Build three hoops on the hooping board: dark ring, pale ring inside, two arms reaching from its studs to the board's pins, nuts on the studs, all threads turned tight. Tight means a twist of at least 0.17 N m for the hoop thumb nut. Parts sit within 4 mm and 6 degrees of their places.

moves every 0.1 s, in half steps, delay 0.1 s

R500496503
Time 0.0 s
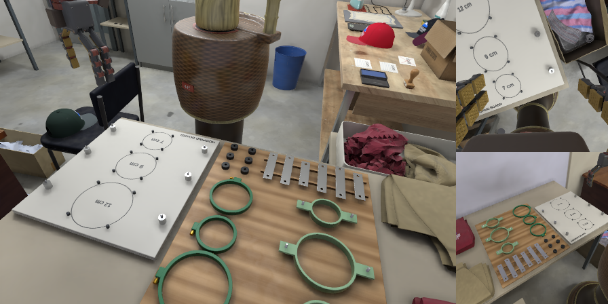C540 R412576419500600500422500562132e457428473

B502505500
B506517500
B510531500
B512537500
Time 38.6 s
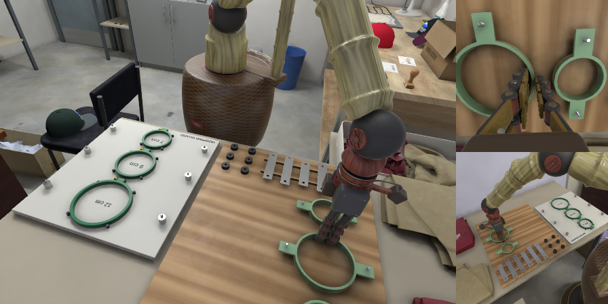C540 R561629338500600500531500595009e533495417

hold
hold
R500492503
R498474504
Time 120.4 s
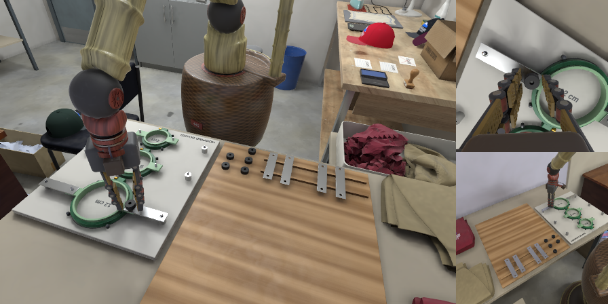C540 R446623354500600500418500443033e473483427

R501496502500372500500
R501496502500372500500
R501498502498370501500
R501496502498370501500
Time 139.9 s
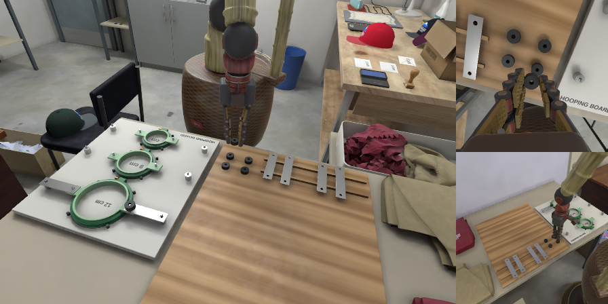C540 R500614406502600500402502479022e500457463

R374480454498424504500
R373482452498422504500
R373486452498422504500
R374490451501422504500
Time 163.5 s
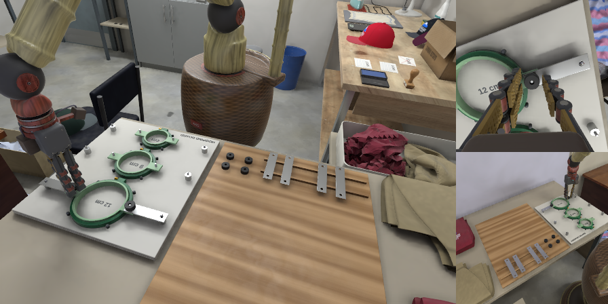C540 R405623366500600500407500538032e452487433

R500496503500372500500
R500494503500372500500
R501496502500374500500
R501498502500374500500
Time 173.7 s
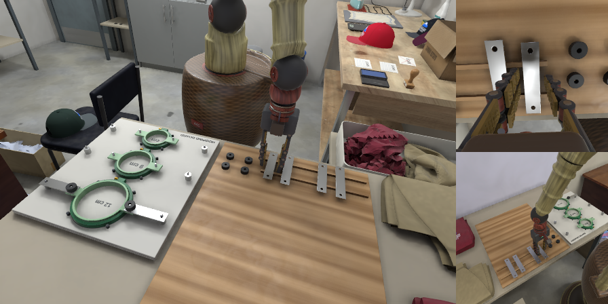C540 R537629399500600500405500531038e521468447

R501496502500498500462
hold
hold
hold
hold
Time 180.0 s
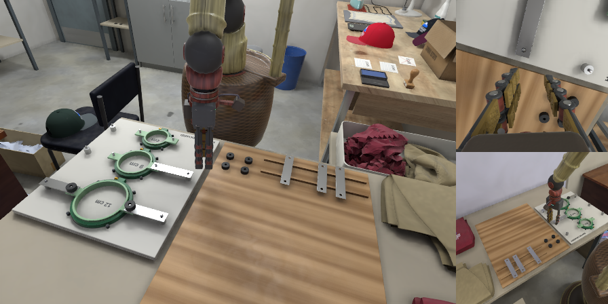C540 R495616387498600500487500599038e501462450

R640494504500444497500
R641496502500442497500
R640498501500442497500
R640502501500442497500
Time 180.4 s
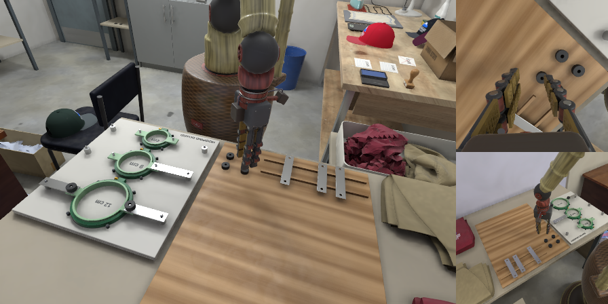C540 R523615387499600500450500586038e513463450

R640502501500444497500
R640504501500444497500
R640508501500442497500
R634512503500444497500
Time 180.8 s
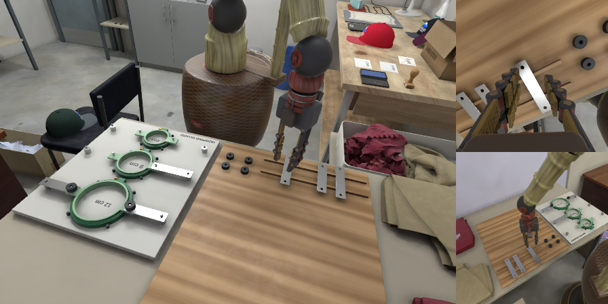C540 R554616387499600500417499556038e527466449

R624518503500450497500
R596526501500462497500
R556536501500476497500
R520532500
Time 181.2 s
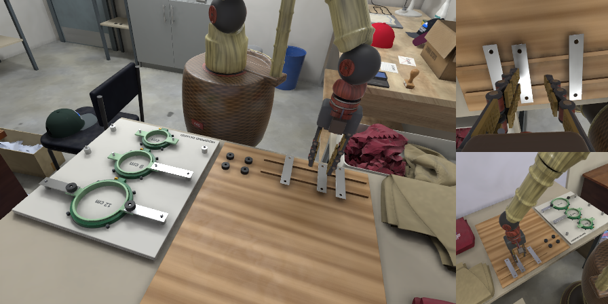C540 R574622387499600501405499532038e538472445

hold
hold
R500496503499500498500
hold
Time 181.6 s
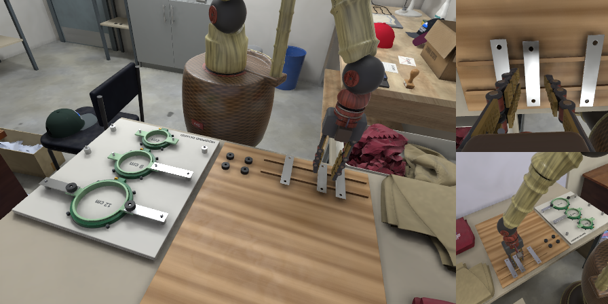C540 R574624387500600500405500531038e538474444

R501500502
R500504503
R498510504
R498516504
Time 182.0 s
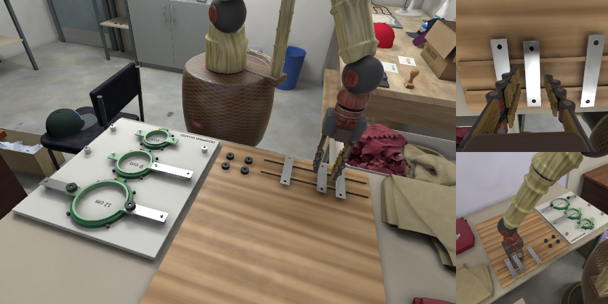C540 R574625387500600500405500531038e539474444

R500516503
R500514503
R500508503
R500504503
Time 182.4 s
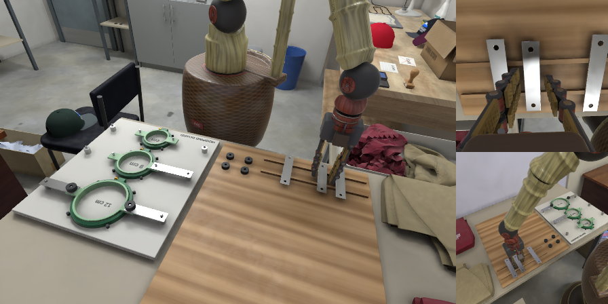C540 R574629387500600500405500531038e540476442

hold
hold
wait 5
R500496503498500501462
hold
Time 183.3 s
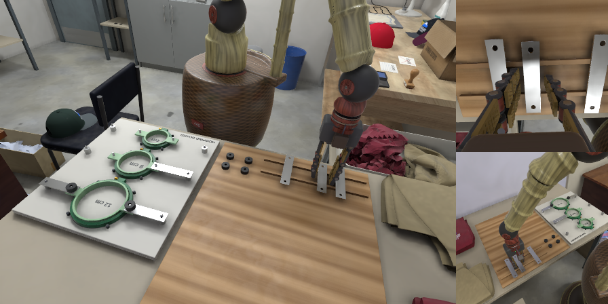C540 R574629387500600500405500531038e540476442

hold
hold
hold
hold
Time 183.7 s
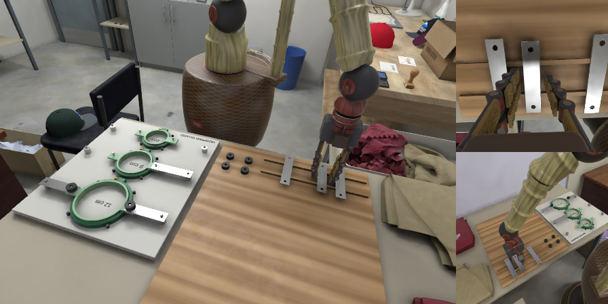C540 R574629387500600500405500531033e540476442

hold
hold
hold
hold
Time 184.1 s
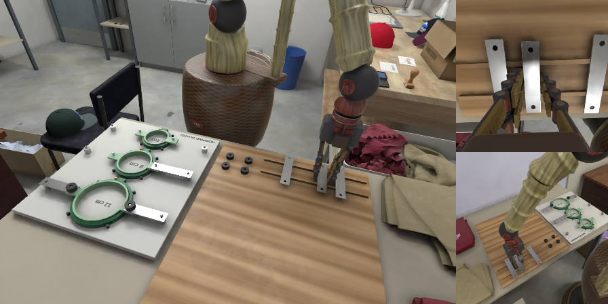C540 R574629387500600500405500531025e540476442

R498486504
R495466504500498500500
R472448506500492500500
R436444510500482500500
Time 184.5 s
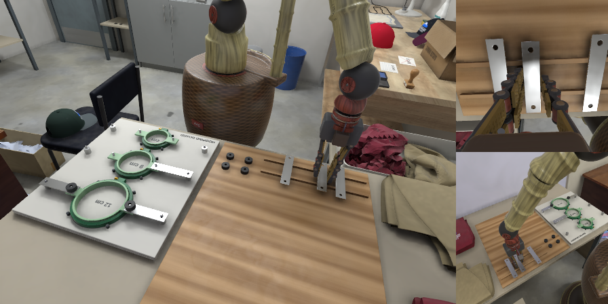C540 R573626387500600499405500530025e537473445

R399450515500474500500
R379460515500470500500
R373470517501468502500
R371478518502466503500
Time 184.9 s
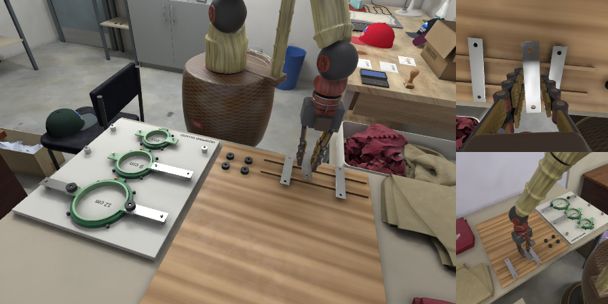C540 R553617390501600499401501512025e524465451

R370480516501464504500
R370484516500464503500
R369486518500464503500
R369488518500464503500
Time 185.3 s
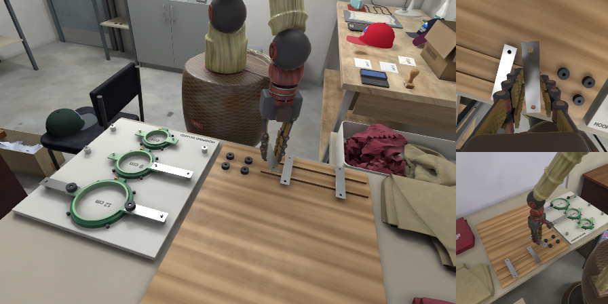C540 R528614392501600500401501488025e511460455

R369488518500464503500
R369490518501464504500
R369492518501466504500
R369494518501466504500
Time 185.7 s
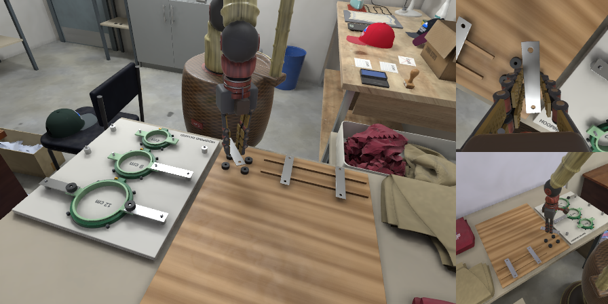C540 R499612395501600500408501461025e500458458

R367494519500464503500
R367496519500464503500
R367496516500464503500
R367498516501464504500
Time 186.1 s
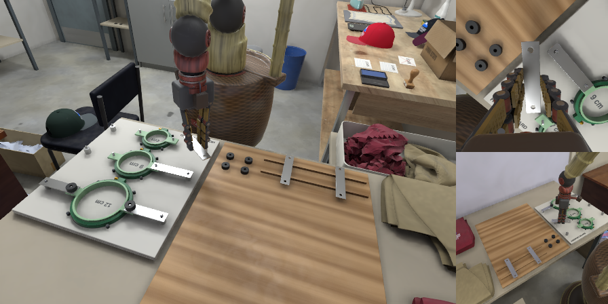C540 R472611398502600499420501440025e489458460

R367500516501464504500
R369502518501466504500
R369502518500466503500
R369502518501464502500
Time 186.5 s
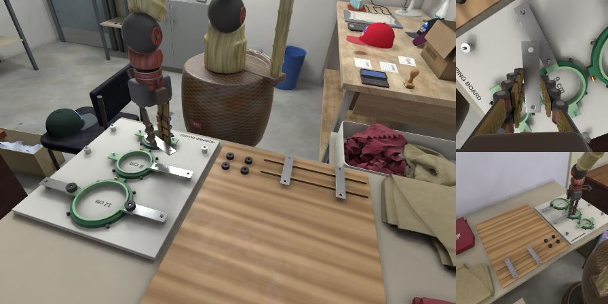C540 R446612401501600499437500422025e477461459

R367506519501464502500
R367508516501464504500
R375514516500466503500
R386518514500470503500
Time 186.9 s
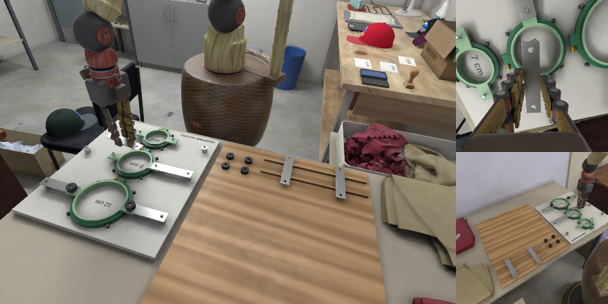C540 R424614403501600500455500411025e464466458

R415526513500478503500
R452534508500488503500
R484530505
R498516501501498502500
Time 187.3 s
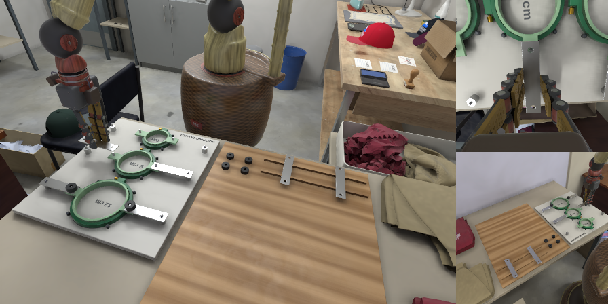C540 R409620405501600500467500405025e456471455

hold
hold
hold
hold
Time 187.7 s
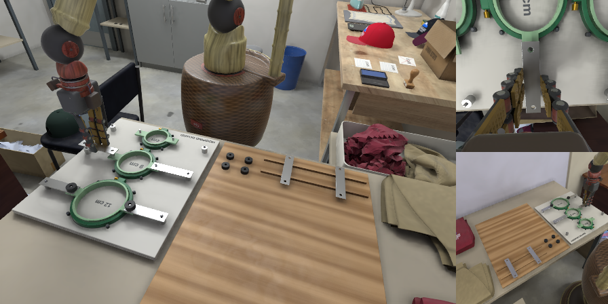C540 R409621405500600500468500405025e455471455

hold
R500500503
R501502502
R501504502
R501502502
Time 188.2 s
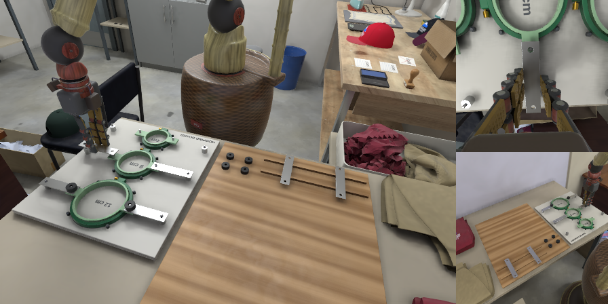C540 R409622405500600500468500405025e455472454

R501502502
R501500502
R501502502
R500504503
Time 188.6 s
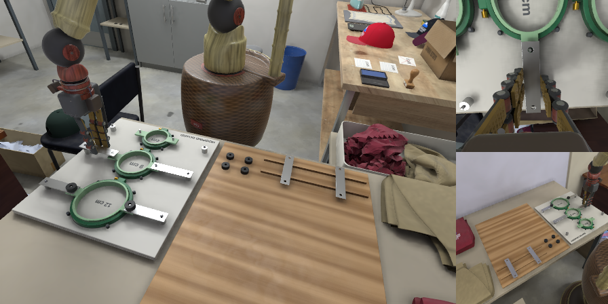C540 R409623405500600500468500405025e455472454

R501506504
R500506503
R501504502
R501502502
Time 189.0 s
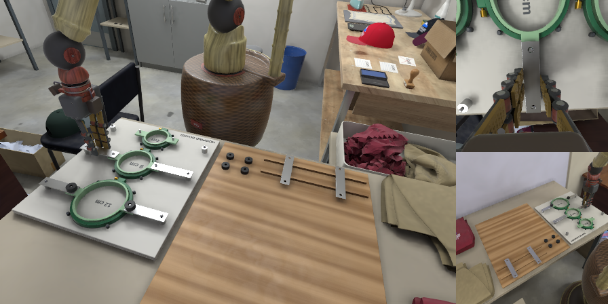C540 R409625405500600500468500405025e454474453

R501500502
hold
hold
R500498503498500501513
hold
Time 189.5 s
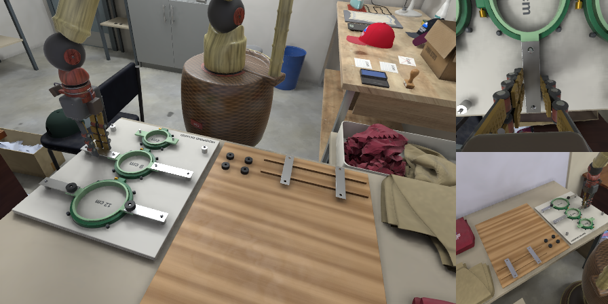C540 R409625405501600500468500405025e454474453

hold
R501498502501500502500
hold
hold
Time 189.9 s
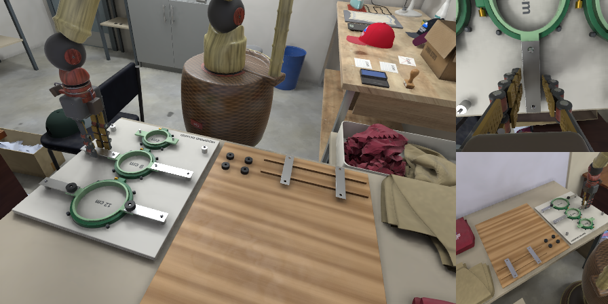C540 R409625405500600500468500405038e454474453

R501484502
R507464502500498500500
R532452499500488500500
R576456496500472500500
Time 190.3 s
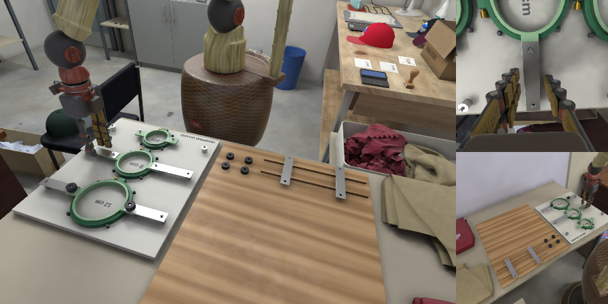C540 R410621405500600500469500405038e457470455

R616468492500458500500
R634478490500450500500
R637484490500448500500
R637490490500448497500
